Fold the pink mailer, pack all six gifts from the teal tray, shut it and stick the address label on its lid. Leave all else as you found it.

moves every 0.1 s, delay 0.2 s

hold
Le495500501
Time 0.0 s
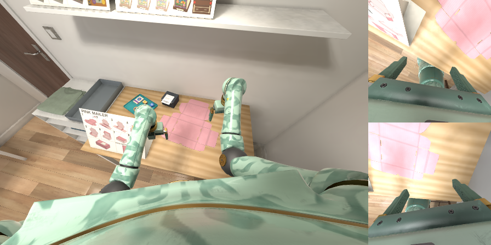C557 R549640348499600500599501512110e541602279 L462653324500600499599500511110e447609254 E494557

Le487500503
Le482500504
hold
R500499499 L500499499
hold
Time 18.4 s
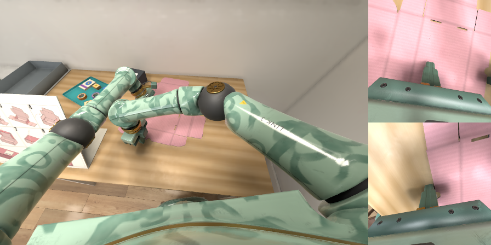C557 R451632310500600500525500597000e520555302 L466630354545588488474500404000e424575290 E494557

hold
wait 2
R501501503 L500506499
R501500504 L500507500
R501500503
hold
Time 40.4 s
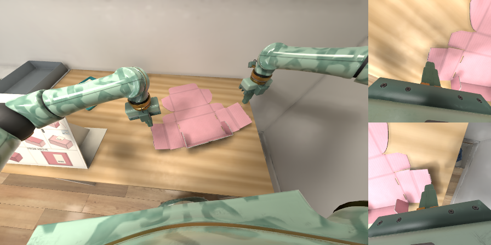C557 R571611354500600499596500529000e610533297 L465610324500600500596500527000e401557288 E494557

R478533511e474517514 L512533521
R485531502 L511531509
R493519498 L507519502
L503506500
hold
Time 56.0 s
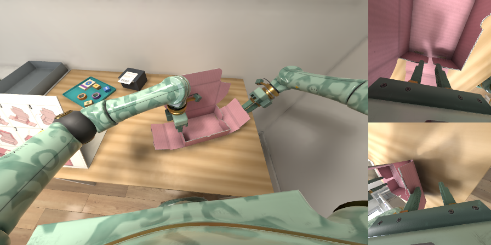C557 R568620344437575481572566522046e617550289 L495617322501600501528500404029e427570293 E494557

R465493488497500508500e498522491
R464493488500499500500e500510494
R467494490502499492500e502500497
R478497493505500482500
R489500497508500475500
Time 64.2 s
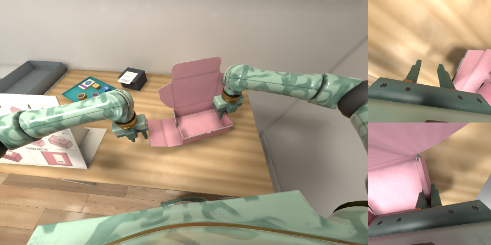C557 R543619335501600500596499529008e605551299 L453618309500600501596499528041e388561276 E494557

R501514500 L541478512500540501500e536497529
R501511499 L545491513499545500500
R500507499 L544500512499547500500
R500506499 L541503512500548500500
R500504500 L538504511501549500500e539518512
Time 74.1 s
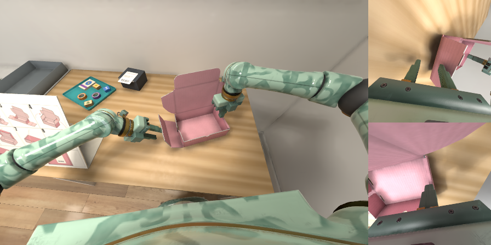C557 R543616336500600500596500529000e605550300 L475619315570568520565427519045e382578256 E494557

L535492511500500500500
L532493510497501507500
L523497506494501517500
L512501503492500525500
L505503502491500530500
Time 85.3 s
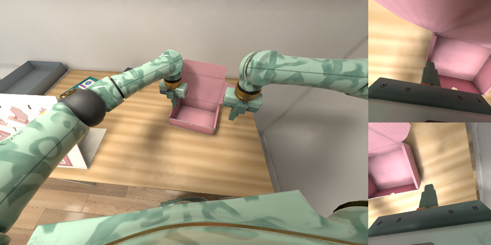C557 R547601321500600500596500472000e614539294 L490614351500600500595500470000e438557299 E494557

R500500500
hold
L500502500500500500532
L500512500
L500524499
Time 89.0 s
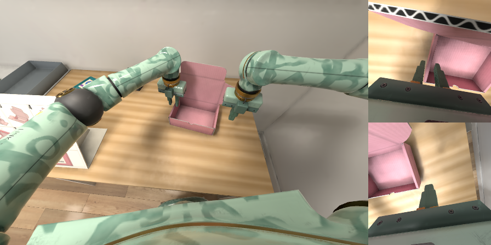C557 R547601322500600500596500472000e614539294 L488612351500600500595500470023e437557299 E494557

L502501499500500500476
L503502498
L503504498
L502506499
L500507499
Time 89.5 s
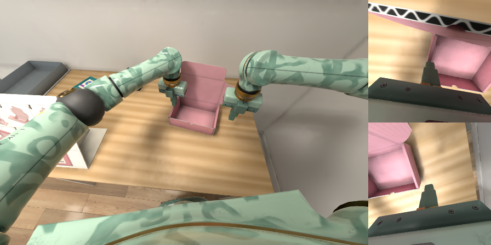C557 R547601322500600500596500472000e614539294 L489613351500600500595500470000e438557299 E494557

L500507499
L500507500
L500509500
L499510500
L499511500
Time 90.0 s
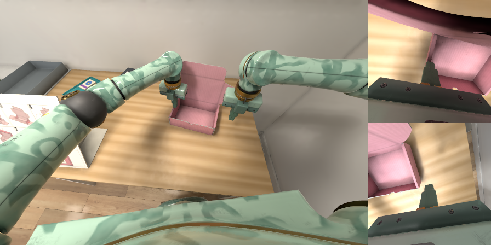C557 R547601322500600500596500472000e614539294 L490615351500600500595500470000e439559299 E494557

hold
L499508500
L498496500
L495482498
L482469492
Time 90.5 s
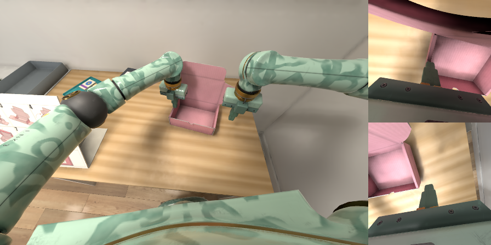C557 R547601322500600500596500472000e614539294 L490615351500600500595500470000e439559299 E494557

L469466484
L464473482
L469481485
L482490491
L493496496
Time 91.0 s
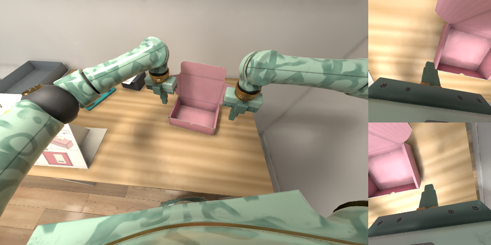C557 R547601322500600500596500472000e614539294 L478602345500600501595500470000e424554298 E494557

hold
hold
R500499499 L500499499e500495501
R500494499e500491499 L500493499e500484501
R500485499e499482497 L500485499e500473499
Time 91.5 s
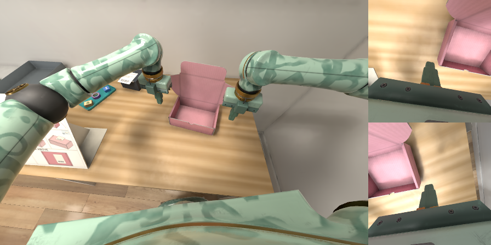C557 R547601321500600500596500472000e614539294 L474601344500600500595500470000e418552297 E494557

R500477499e499475496 L500476499e502465497
R500473499e499472495 L500472499e503464496
R500475499e498474495 L500474499e504469495
R500477500e498475495 L500477500e504472495
R499480500e498477496 L500480499e505475495
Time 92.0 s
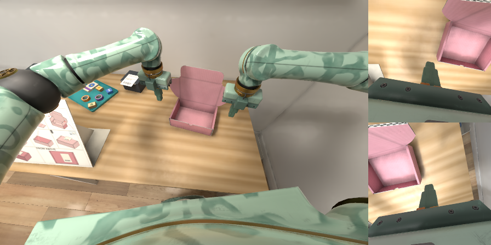C557 R547599324500600500596500472000e613536295 L474598347500600500595500470000e419545299 E494557

R499482500e498478496 L500483500e505477495
R500488500e498483497 L500489500e505483495
Re498491499 L500497500
R500500500
hold
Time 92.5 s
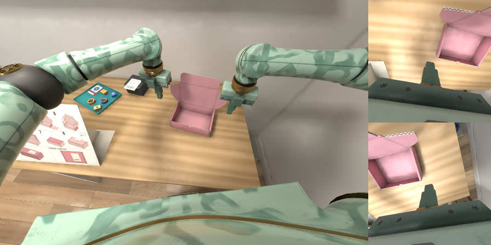C557 R546601329500600500596500472000e611536298 L474601352500600500595500470000e421544301 E494557

hold
hold
B500501499
B499503493
L499499500 B498507484
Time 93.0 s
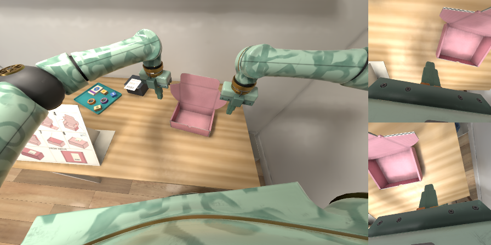C557 R546601329500600500596500472000e611536298 L474601351500600500595500470000e421544301 E494557

B496511475
B495516466
B494520457
B493524449
B493527441
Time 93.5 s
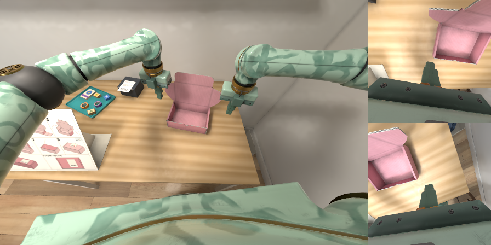C557 R546601329500600500596500472000e610536300 L473601352500600500595500470000e420544300 E494557

B492530435
B491533429
B491536424
B491538420
B490539418
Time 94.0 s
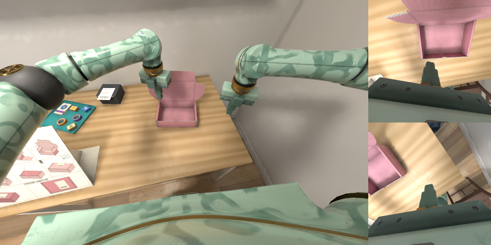C557 R546601329500600500596500472000e610536302 L473601352500600500595500470000e420544299 E494557

B490539416
B490539416
B490539415
B490539417
B491537421
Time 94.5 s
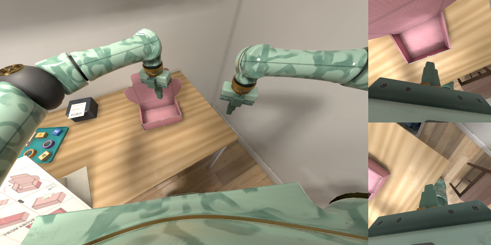C557 R546601329500600500596500472000e610536302 L473601352500600500595500470000e420544299 E494557

B491535425
R500500500 B491533430
B492530435
B493527442
B493524450
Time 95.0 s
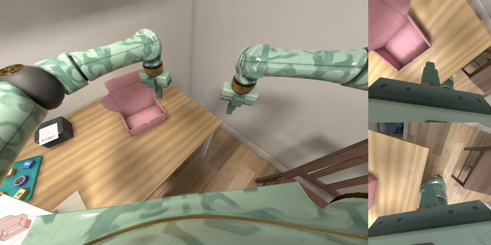C557 R546601329500600500596500472000e610536301 L473601352500600500595500470000e420544300 E494557

B494519458
B495515467
B497511476
B498507486
hold
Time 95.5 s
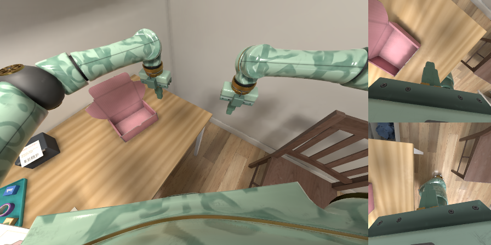C557 R546601329500600500596500472000e611536299 L473601352500600500595500470000e420544301 E494557

hold
hold
hold
hold
L477503482501493500500
L455506465502487501500
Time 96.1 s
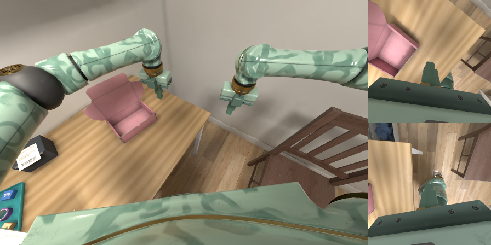C557 R546601329500600500596500472000e611536298 L473601352500600500595500470000e421544301 E494557

L443507456502484501500
L443507455501483501500
L444508455501483501500
L444509456501483501500
L444508456501483501500
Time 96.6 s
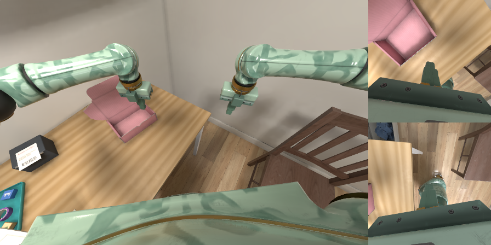C557 R546601329500600500596500472000e611536298 L453603336499600504600502491000e396544290 E494557

L444508455501483502500
L444508455501483502500
L444508456501483501500
L444508456501483501500
L444507456501483502500
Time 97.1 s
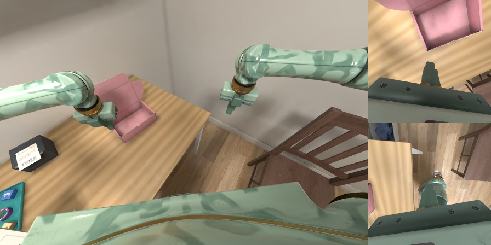C557 R546601329500600500596500472000e611536298 L427607316495600507598503518000e372543263 E494557

L444507456501484502500
L445508457501484501500
L445508457502483501500
L444507457502483502500
L445507457502484502500
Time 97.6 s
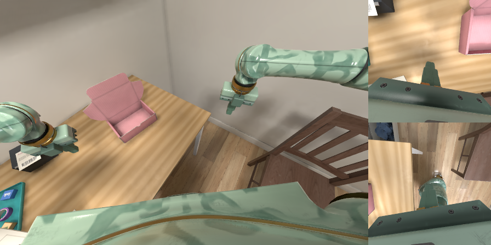C557 R546601329500600500596500472000e611536298 L397612294492599508589504546000e361539228 E494557

L445507457502484501500e513488449
L445507457502483501500e514489456
L445507458502483502500e515493461
L444507457502484502500
L445508457502484502500
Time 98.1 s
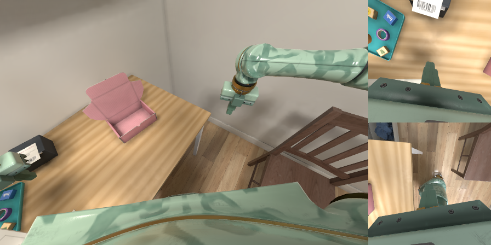C557 R546601329500600500596500472000e611535298 L365616269487599508568503573000e366531198 E494557

L444507457502483502500e510498481
L444508456502483501500e508502485
L445508456502484501500e505505490
L449507460502485502500e503506494
L468504475501490502500
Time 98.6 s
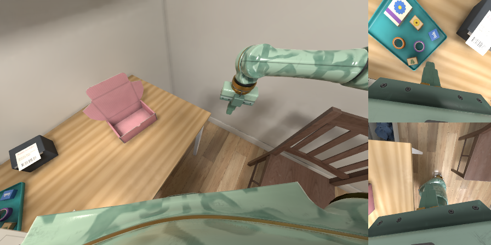C557 R546601329500600500596500472000e611536298 L335621247483598507543501590000e372530186 E494557

L488501491
hold
hold
hold
L500500500
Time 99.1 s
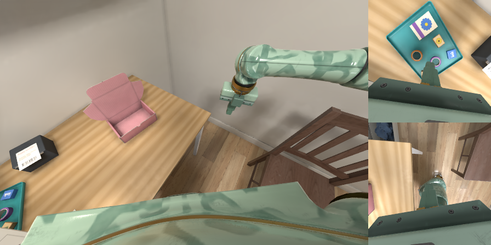C557 R546601329500600500596500472000e611536298 L321623236480598506530500595000e373532185 E494557

L497505494500499500540
L493516485500499500540
L490524477500499500540
L488526474500498500537
L491519480
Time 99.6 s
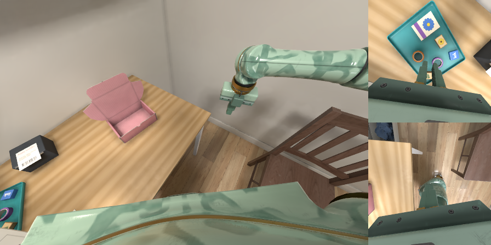C557 R546601329500600500596500472000e611536298 L319626233480598506529500596028e373532185 E494557

L496509491
hold
L500499499
hold
L502506499
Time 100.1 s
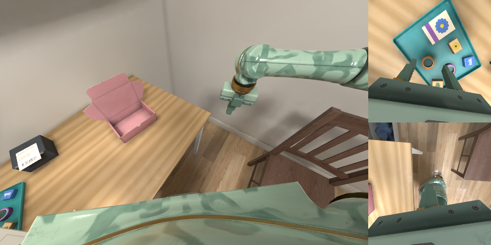C557 R546601329500600500596500472000e611536298 L316634225480598506527500596065e372536186 E494557

L506517498e499508502
L506523498
L504524498
L501522499
L499519500
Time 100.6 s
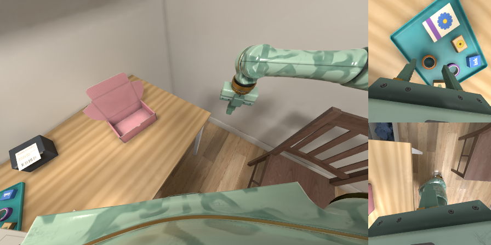C557 R546601329500600500596500472000e611536298 L317639224480598506527500596065e372538187 E494557

L499512501
L499505500
hold
hold
hold
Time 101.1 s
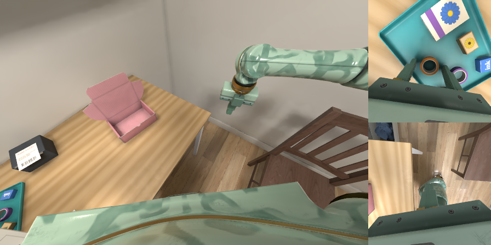C557 R546601329500600500596500472000e611535298 L317648225480598506527500596065e369541192 E494557

L501499500500500500472
hold
hold
L500500500500500500492
hold
hold
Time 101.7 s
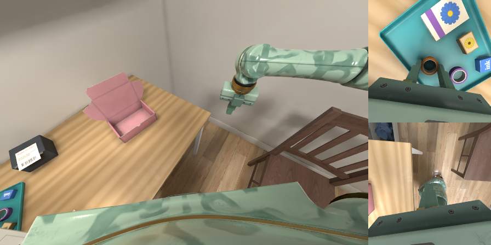C557 R546601329500600500596500472000e611536298 L317647225480598506527500596041e369541192 E494557

hold
L500500499500500500505
L500491500
L500474500
L504459504e510482480
L510450512500501500500e512478479
L520457525500503500500e508481487
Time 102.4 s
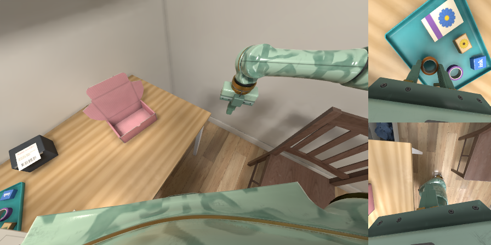C557 R546601329500600500596500472000e611536298 L318641225480598505527500596040e370539189 E494557

L533474540500505499500e501486499
L541489551500506499500e493493512
L544497554500506499500e489498519
L544500554500506500500e487504524
L545500553500506500500e486506528
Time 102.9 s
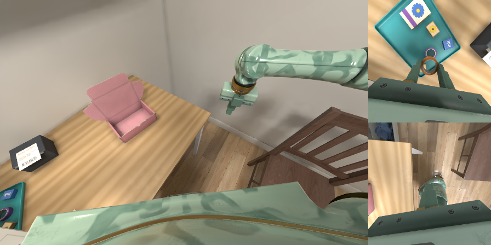C557 R546601329500600500596500472000e611536298 L330626240480598507533500594040e372531186 E494557

L545500553500506499500e485508533
L545500553500506499500e485510539
L544500554501506500500e486511543
L544500553501506500500e489513548
L544500553500506500500
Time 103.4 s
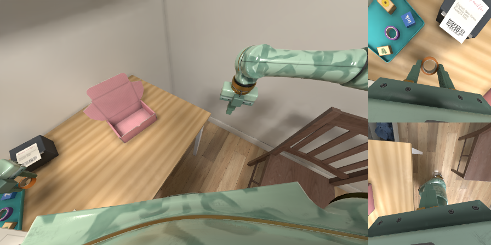C557 R546601329500600500596500472000e611536298 L356626271481598509544501590040e365534202 E494557

L544500553500506499500
L544500553500506499500
L544500553501506500500
L544500553501506500500
L544500552500506500500
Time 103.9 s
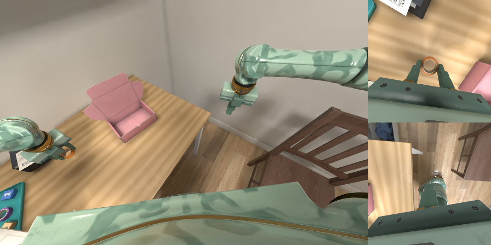C557 R546601329500600500596500472000e611536298 L377626296483598510552500585040e362541230 E494557

L544500553500506500500
L544499553501506500500e525506557
L544499553501506500500e531505556
L543499553501506500500e535505552
L543500554501506500500
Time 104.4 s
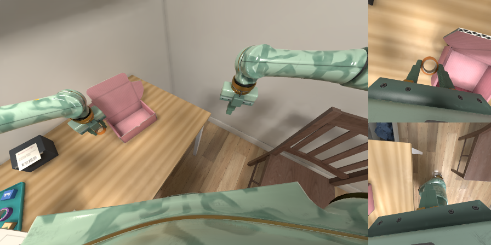C557 R546601329500600500596500472000e611536298 L400627324484598512561500579040e371546261 E494557

L543500553501506500500
L543500552501506500500
L542499552501506500500
L532499540501505500500
L516499520
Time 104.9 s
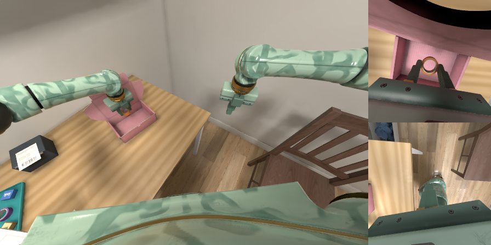C557 R546601329500600500596500472000e611536298 L426627355485598513570501572040e393550287 E494557

hold
hold
hold
hold
L498517502
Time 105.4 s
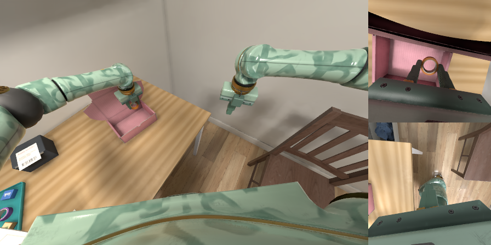C557 R546601329500600500596500472000e611536298 L433627363486598515572500569040e405552294 E494557

L497535505
L497543506
L497540505
L498531502
L499521501
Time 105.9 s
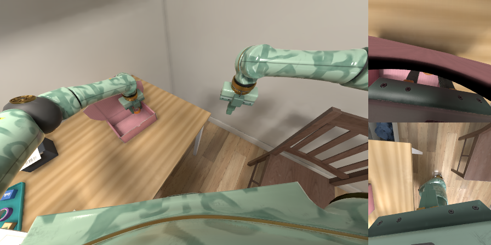C557 R546601329500600500596500472000e611536298 L432640364486598514572500569040e411559294 E494557

L500510500
L500504499
hold
hold
L500501500500500500514
L500501500500500500512
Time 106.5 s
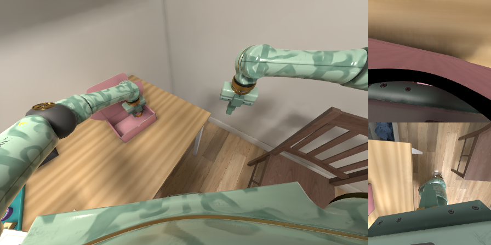C557 R546601329500600500596500472000e611536298 L431648365486598515572500569040e416565294 E494557

hold
hold
L500490499
L501472498e482481501
L500457492500498500500e471471499
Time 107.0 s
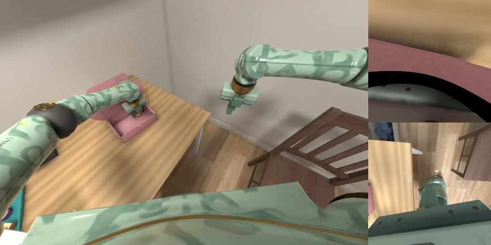C557 R546601329500600500596500472000e611536298 L431648365486598515572500569052e417565294 E494557

L496450484500497500500e465468494
L485458471500494501500
L471475455500490502500
L461491443499486502500
L458497439499485502500
